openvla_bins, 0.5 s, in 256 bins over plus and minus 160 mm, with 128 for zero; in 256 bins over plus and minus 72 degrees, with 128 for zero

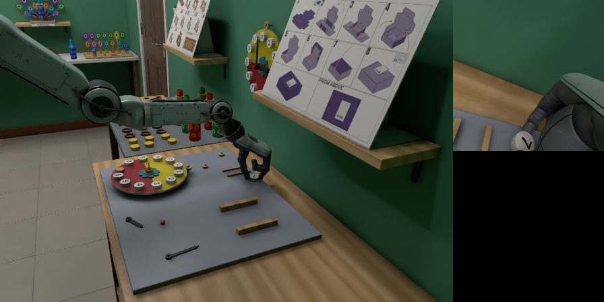R 95 80 1215, -1 91 42, 100 -1 5, 14, tips 20 32 148, 21 78 150, 8 52 86, -13 49 76. Base. Camera 610, 2 -91 -42

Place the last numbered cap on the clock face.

99 113 121 128 112 121 0 128 128 128 128 127 127 128 128 124 128 129 125 128 128 128
